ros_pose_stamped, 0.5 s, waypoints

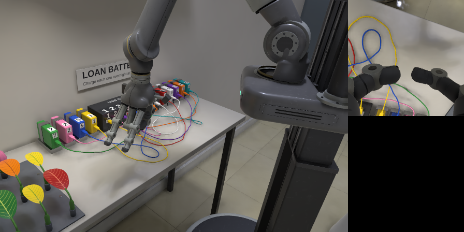R 468 116 152, 0 0 -100, 23 97 0, 14, tips 0 -20 158, 30 123 159, 0 18 160, -30 125 157. Base. Camera 223 848 608, 16 -88 -46, -97 -22 8
pose: {position: {x: 0.4682, y: 0.1165, z: 0.1520}, orientation: {x: 0.114, y: 0.993, z: 0.000, w: 0.002}}
gripper: {position: 0.0143}
thumb: {thumb_x: 0.0000, thumb_y: -0.0200, thumb_z: 0.1577}
index: {index_x: 0.0303, index_y: 0.1230, index_z: 0.1585}
middle: {middle_x: 0.0000, middle_y: 0.0177, middle_z: 0.1598}
ring: {ring_x: -0.0303, ring_y: 0.1252, ring_z: 0.1565}
base: {forward: 0.0000, left: 0.0000, turn_left: 0.000}

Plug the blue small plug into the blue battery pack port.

finished: true
